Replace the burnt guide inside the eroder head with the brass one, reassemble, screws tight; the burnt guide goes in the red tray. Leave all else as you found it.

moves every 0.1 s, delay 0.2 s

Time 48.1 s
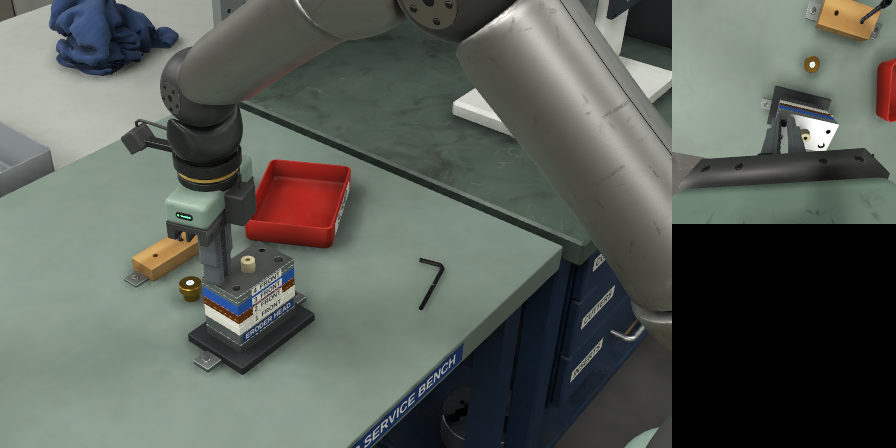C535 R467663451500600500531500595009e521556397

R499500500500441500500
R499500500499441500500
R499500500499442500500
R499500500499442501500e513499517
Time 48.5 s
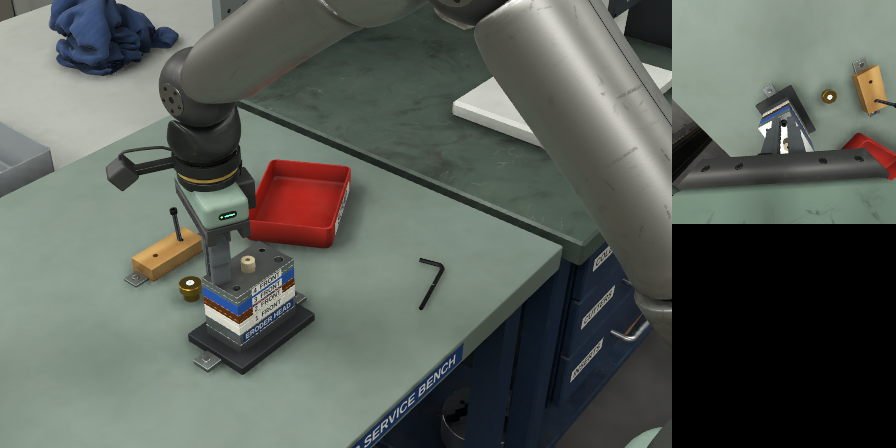C535 R467663451501600500449500586009e525555402

R499500500500442501500
R499500500500441500500
R499500500500441500500
R499500500499442500500
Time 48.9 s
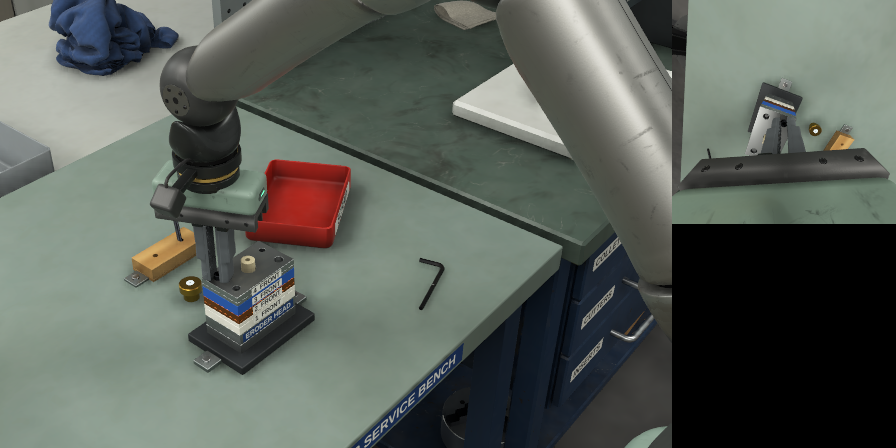C535 R467663451500600500401500514009e529555409

R499500500499442500500
R500500500500442500500
R500500500500442501500
R500500500499442500500e512505518
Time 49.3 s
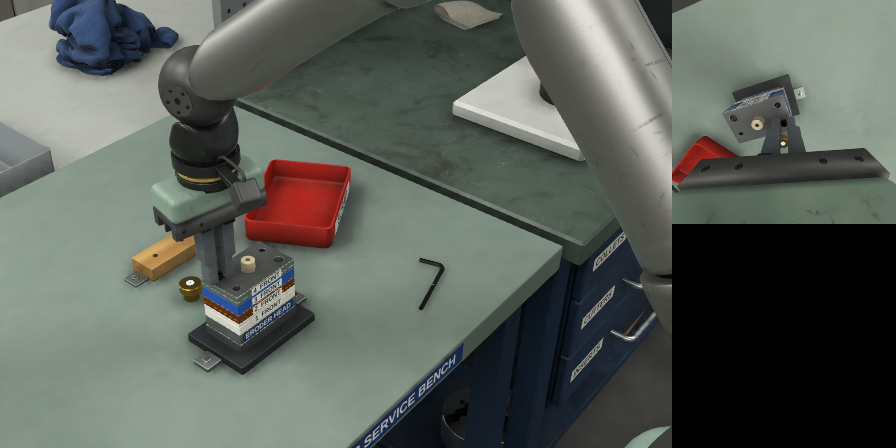C535 R467663451501600500428500431009e533556415

R500500500500441500500
R500500500500442500500
R500500500500442500500
R500500500499442500500
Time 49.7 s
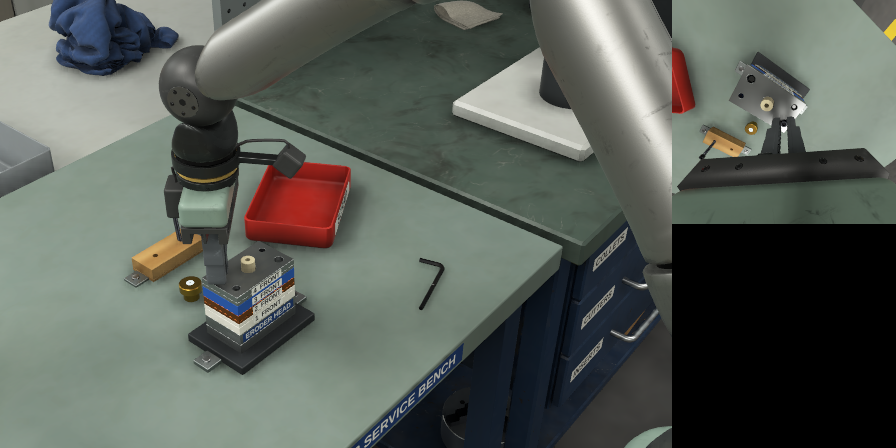C535 R467663451500600500509500400009e538557422

R500500500499442500500
R500500500500441500500
R500500500500441500500e511511518
R499500501500442501500
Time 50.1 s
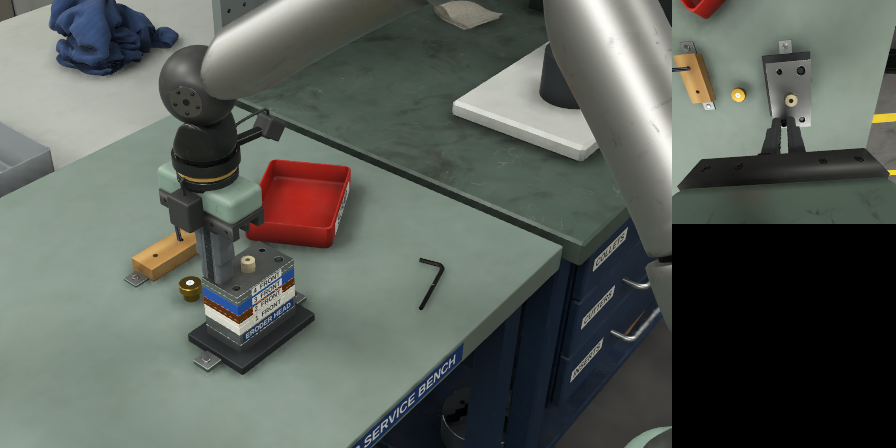C535 R467663451501600500583499445009e542560428

R499500501499442501500
R499500501500442500500
R499499501500446500500
R499499501500466501500
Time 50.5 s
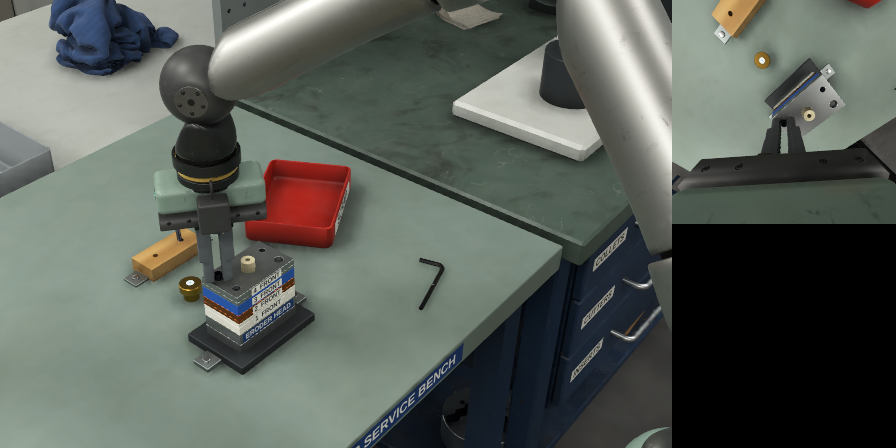C535 R467663451501600500595500530009e547565436

R499500501500493501510
R499500500500524500507
R499500500500548500500e494490488
R500500499501557500500
